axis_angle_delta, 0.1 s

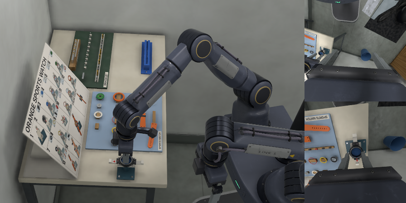R 559 -92 90, 0 0 -100, 26 96 -1, 37. L 399 198 321, 0 0 -100, 0 100 0, 110. Base. Camera 763 766 1384, -21 -63 -75, -97 25 6

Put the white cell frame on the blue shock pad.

right position: 0.8 -3.8 1.1; rotation: 0.32 -0.67 -0.67 0.1
left position: 0.0 0.0 0.0; rotation: 0.46 -0.88 0.05 0.1
base: 0.0 0.0 0.0
